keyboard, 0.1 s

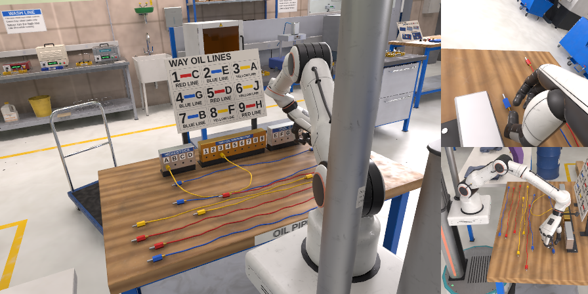R 343 563 1223, 1 99 15, 92 5 -40, 3, tips 24 49 155, 26 84 157, 9 62 105, -14 57 94, -30 55 84. Base. Camera 590, -3 41 91, 100 6 0

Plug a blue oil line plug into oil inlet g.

> s2 e4 j1
